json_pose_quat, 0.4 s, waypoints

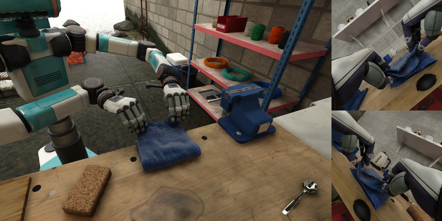R 634 -6 207, 71 -4 -71, 71 -4 71, 0, tips 15 38 122, 22 52 120, 3 51 124, -13 48 120, -28 49 106. L 691 86 203, 46 -49 -74, -51 54 -67, 18, tips 15 -31 122, 21 -64 123, 4 -64 123, -13 -65 120, -28 -66 108. Camera 914 -318 566, -44 69 -58, 84 55 2
{"right": {"position": [0.634, -0.006, 0.207], "rotation": [0.278, 0.670, 0.636, 0.263], "gripper": 0.000, "thumb": [0.015, 0.038, 0.122], "index": [0.022, 0.052, 0.120], "middle": [0.003, 0.051, 0.124], "ring": [-0.013, 0.048, 0.120], "little": [-0.028, 0.049, 0.106]}, "left": {"position": [0.691, 0.086, 0.203], "rotation": [0.132, -0.344, 0.868, -0.332], "gripper": 0.018, "thumb": [0.015, -0.031, 0.122], "index": [0.021, -0.064, 0.123], "middle": [0.004, -0.064, 0.123], "ring": [-0.013, -0.065, 0.120], "little": [-0.028, -0.066, 0.108]}}

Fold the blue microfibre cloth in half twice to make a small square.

{"right": {"position": [0.634, -0.005, 0.207], "thumb": [0.021, 0.078, 0.097], "index": [0.019, 0.031, 0.109], "middle": [0.006, 0.037, 0.116]}, "left": {"position": [0.687, 0.087, 0.202], "thumb": [0.014, -0.030, 0.122], "ring": [-0.013, -0.065, 0.119]}}
